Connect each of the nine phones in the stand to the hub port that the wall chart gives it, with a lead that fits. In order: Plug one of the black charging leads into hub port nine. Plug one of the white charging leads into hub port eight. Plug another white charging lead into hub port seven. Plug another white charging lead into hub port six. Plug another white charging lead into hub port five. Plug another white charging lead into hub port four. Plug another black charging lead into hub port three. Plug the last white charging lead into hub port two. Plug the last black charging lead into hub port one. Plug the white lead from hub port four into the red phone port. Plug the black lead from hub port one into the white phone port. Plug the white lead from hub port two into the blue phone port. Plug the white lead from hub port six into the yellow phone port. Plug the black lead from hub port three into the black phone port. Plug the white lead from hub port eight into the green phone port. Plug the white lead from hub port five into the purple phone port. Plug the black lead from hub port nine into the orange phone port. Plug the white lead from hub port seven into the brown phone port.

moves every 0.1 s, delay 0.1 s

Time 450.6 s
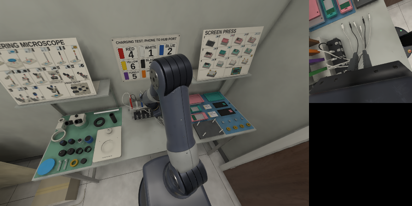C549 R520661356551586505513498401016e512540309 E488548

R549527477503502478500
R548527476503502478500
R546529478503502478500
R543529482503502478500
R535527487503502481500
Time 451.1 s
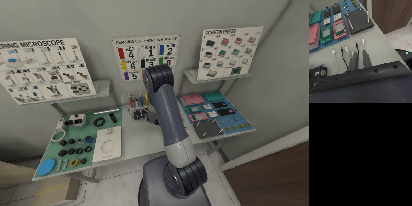C549 R546676344581558506508499400016e504556327 E488548

R523523493502501485500
R512515498501501490500
R505506499
hold
hold
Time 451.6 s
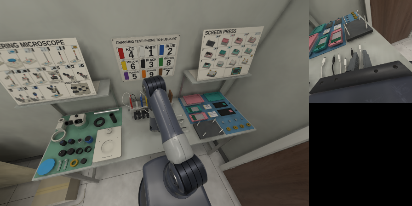C549 R555685342591541506506500400016e500576340 E488548

hold
R512501501500504500500
R523501503500508500500
R524502502500506500500
R518504500
R512506498
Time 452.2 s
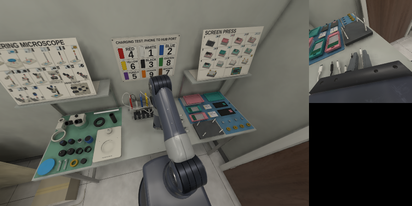C549 R562685343591541499499500400016e508577343 E488548

R508507499
R504506500
R502504500
R501503499
hold
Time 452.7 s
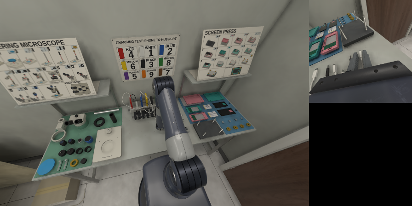C549 R566688343591540499499501400016e511580346 E488548

R501503499500501501500
hold
hold
R501502499500500501484
hold
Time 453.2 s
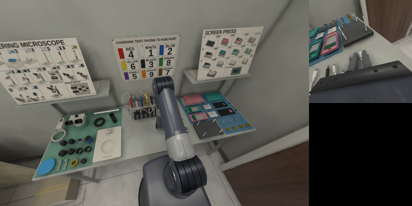C549 R566688343592540499498501400016e511580346 E488548

R501501499
hold
R501501500
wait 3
R499494500501500501500
R495484500502502503500
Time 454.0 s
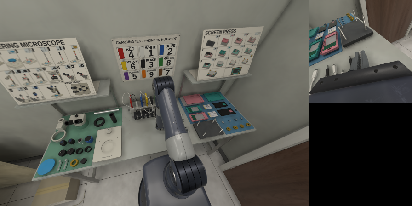C549 R566688343591540499498501400006e511580346 E488548

R487470499505505507500
R480462500509509511500
R471462506512512515500
R466468513513513516500
R461473519513513516500
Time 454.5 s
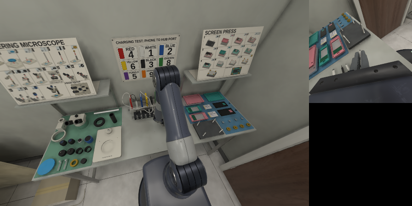C549 R556672344583556494485513402006e512557331 E488548

R457477524513513516500
R456479526513513517500
R456480527514513517500
R456480526513513517500
R455480527513513517500
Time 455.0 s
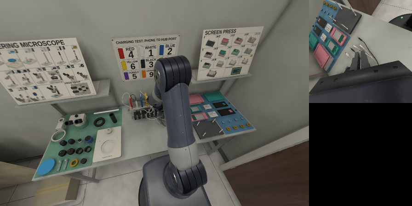C549 R533659357560580494456527414006e514543315 E488548

R455480527514513517500
R456480526514513517500
R456480527513513517500
R456481527513513516500
R457481529514513517500
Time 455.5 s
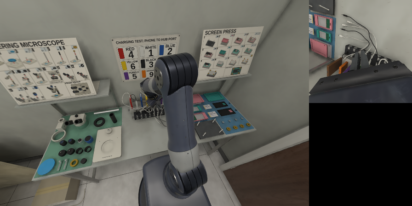C549 R509648371532595505428528436006e514539308 E488548

R462483531514513517500
R469487536513513517500
R474492541513512517500
R479499542514513517500
R484505538514513516500
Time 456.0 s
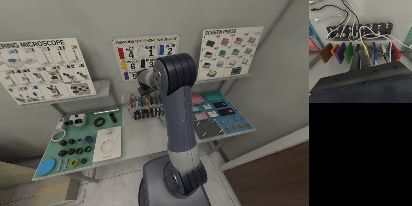C549 R489640390505597525409515462006e514539309 E488548

R490510528511510513500
R495512519508507509500
R499509510505504505500
hold
hold
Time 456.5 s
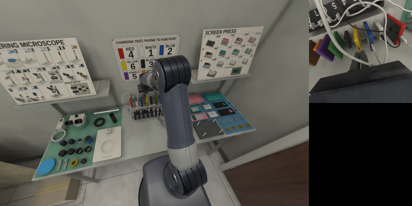C549 R483644404491590542402500479006e513543315 E488548

hold
R501503499
R502506499
R502507499
R501506499
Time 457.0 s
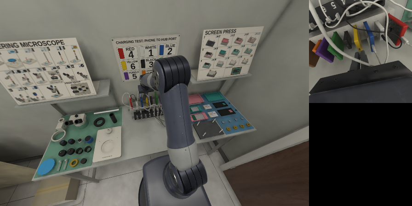C549 R483646404491590542402500479006e513543315 E488548

R500507499
R500509499
R501512499
R501513499
R501507499
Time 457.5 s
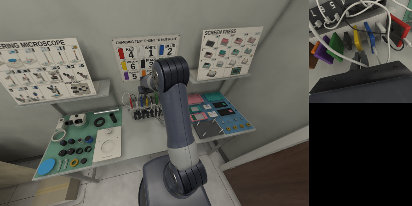C549 R483648404491590543402500479006e512544317 E488548

R501503499
hold
hold
R501502499499500500510
hold
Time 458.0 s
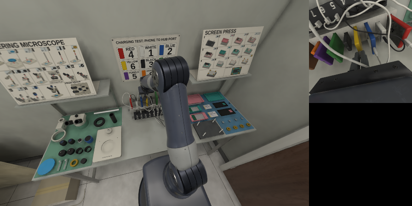C549 R483648404491590543402500479006e513544317 E488548

R500501499
hold
R501497496
R503492490
R504488485498500500500
